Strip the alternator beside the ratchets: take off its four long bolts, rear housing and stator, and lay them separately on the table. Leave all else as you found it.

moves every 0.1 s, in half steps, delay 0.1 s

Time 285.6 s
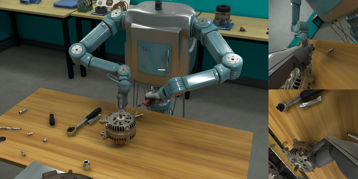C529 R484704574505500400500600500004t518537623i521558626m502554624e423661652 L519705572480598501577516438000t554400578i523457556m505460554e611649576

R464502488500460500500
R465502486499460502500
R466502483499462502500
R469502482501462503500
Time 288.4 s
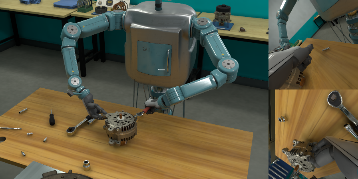C529 R465704564583500445501600501004t519536623i521557626m504554624e418632646 L520715573487599510580517442000t554400578i523457556m505460554e607654577

L502504501503500499500
L499504502500504500500
L498504499500508500500
L497504497500510500500e483496494
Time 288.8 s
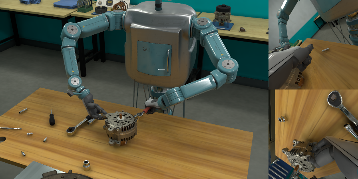C529 R465704564583500445501600501004t519536623i521557626m504554624e418632646 L520715574487599511579517442000t554400578i523457556m505460553e607654577

L496502498500510500500
L497500503501510498500
L497502501501510498500
L496500498500508500500
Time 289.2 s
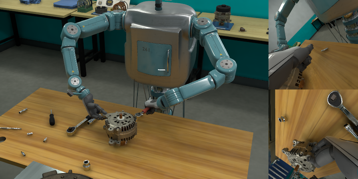C529 R465704564583500445501600501004t519536623i521557626m504554624e418632646 L519716573487599511575517436000t554400578i523457556m505460553e605654576

L496502498500508500500
L498500499501508498500
hold
L497500501
